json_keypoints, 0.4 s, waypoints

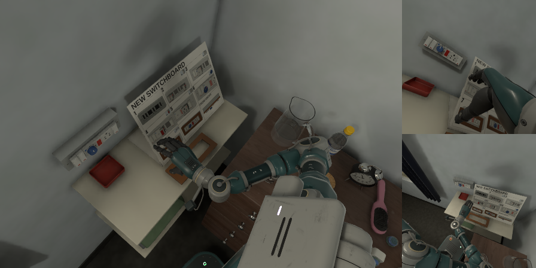R 473 -104 136, 71 17 -69, 70 2 72, 96, tips 15 -10 124, 21 101 126, 4 103 125, -12 104 121, -28 102 103. Base. Camera 151 142 1011, 31 -40 -86, -66 -74 11
{"arm": {"points": [388.2, -124.1, 218.2, 432.6, -105.4, 94.0, 513.3, -102.7, 177.3], "thumb": [15.4, -9.6, 123.8], "index": [21.3, 101.4, 125.7], "middle": [3.9, 103.2, 125.3], "ring": [-12.4, 103.7, 121.4], "little": [-28.2, 102.2, 103.3]}, "base": [0.0, 0.0, 0.000]}

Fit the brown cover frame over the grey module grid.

{"arm": {"points": [406.7, -201.8, 196.6, 395.4, -198.8, 63.8, 502.6, -184.0, 105.8], "thumb": [15.3, -9.7, 124.2], "index": [21.3, 103.2, 125.7], "middle": [3.9, 103.7, 125.3], "ring": [-12.4, 103.7, 121.3]}}
